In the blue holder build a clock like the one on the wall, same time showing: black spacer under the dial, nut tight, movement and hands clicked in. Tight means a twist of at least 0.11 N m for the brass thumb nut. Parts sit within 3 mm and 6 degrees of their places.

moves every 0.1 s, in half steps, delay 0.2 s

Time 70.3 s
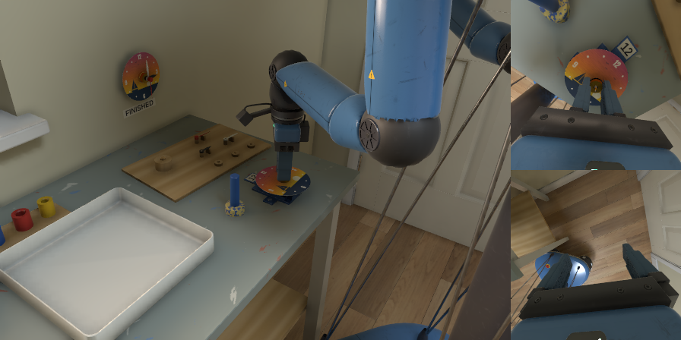C532 R608600546490599514570497571094e635557462 L520624450500600499509501600023e550559377

L501500502502596499510
L501500502502560499500
hold
hold
L502500499500492500500
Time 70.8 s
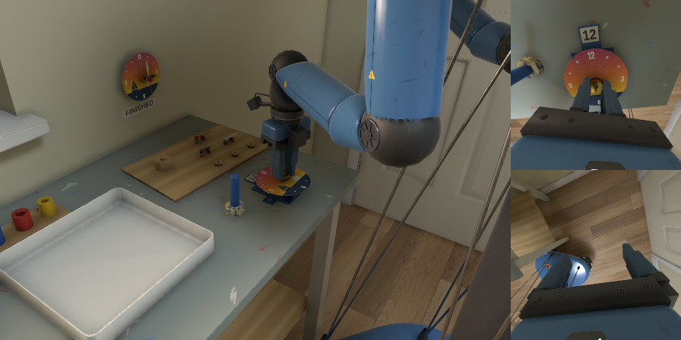C532 R608600546490599514570497571094e635557462 L520624450500600500581500558028e550559377

L500498497500456500500
L499498498500418500500
L500500500500400500500
L500500500498396501500
L500500500498396501500
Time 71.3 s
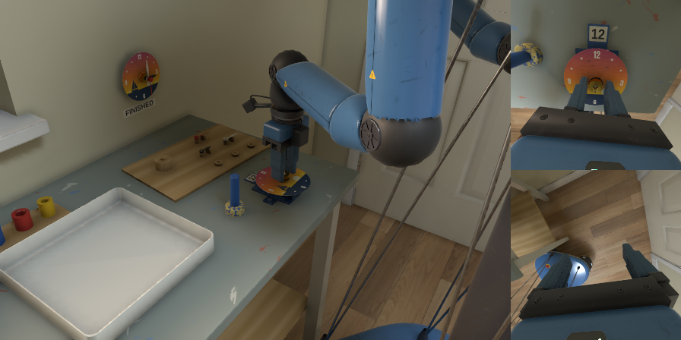C532 R608600546490599514570497571094e635557462 L520624450501600500559500581033e550559377

L500500500500398500500
L500500500500398500500
L500498500500396500500
L500498500500396500500
L500500500500398500500
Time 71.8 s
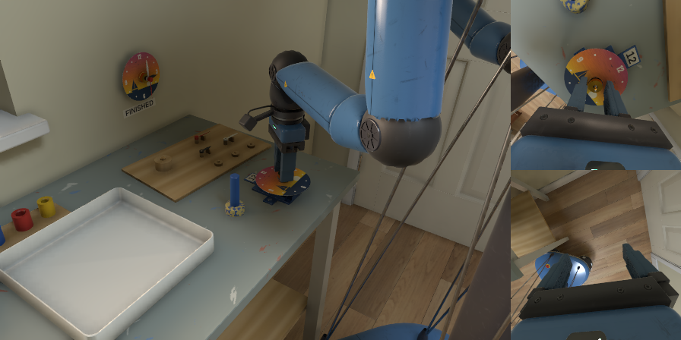C532 R608600546490599514570497571094e635557462 L520624450501600500465500594033e550559377

L500500500500398500500
L500500500499396498500
L500500500499396498500
L500500500498398501500
L502500499498398501500
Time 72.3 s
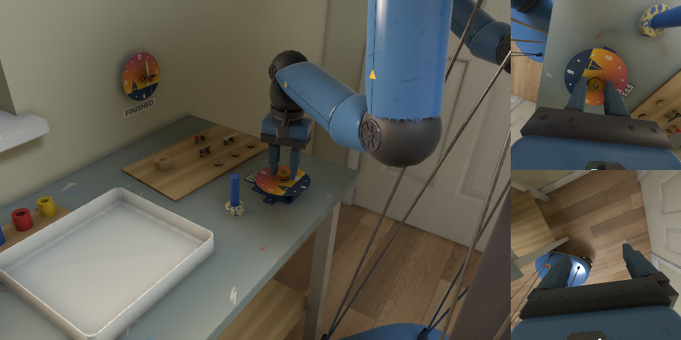C532 R608600546490599514570497571094e635557462 L520624450501600500403501523033e550559377

L502500499500396500500
L500498500500396500500
L500498500500398500500
L500500500500398500500
L500500500500398500500
